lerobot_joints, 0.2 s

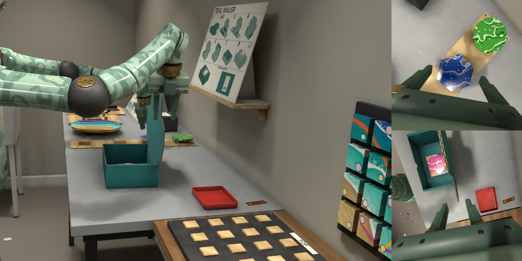R joints 92 27 -55 72 136 -140 10, 584 -177 237, 1 21 -98, 100 -5 0, 40. L joints 87 36 -80 54 93 -89 77, 677 372 63, 27 15 -95, 51 -86 1, 110. Torso joints 304. Base. Camera 293 -1300 468, 32 92 -23, 95 -31 7
{"right_j1.pos": 91.8, "right_j2.pos": 27.1, "right_j3.pos": -55.4, "right_j4.pos": 72.1, "right_j5.pos": 136.5, "right_j6.pos": -140.1, "right_j7.pos": 9.6, "right_grip.pos": 37, "left_j1.pos": 86.6, "left_j2.pos": 35.8, "left_j3.pos": -79.9, "left_j4.pos": 54.3, "left_j5.pos": 93.1, "left_j6.pos": -89.2, "left_j7.pos": 76.9, "left_grip.pos": 100, "t1.pos": 303.8, "forward.pos": 0.0, "left.pos": 0.0, "turn_left.pos": 0.0}

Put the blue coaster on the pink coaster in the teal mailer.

{"right_j1.pos": 91.8, "right_j2.pos": 27.1, "right_j3.pos": -55.4, "right_j4.pos": 72.2, "right_j5.pos": 136.5, "right_j6.pos": -140.1, "right_j7.pos": 9.7, "right_grip.pos": 37, "left_j1.pos": 84.4, "left_j2.pos": 35.3, "left_j3.pos": -79.9, "left_j4.pos": 53.4, "left_j5.pos": 90.9, "left_j6.pos": -85.8, "left_j7.pos": 75.6, "left_grip.pos": 100, "t1.pos": 303.8, "forward.pos": 0.0, "left.pos": 0.0, "turn_left.pos": 0.0}
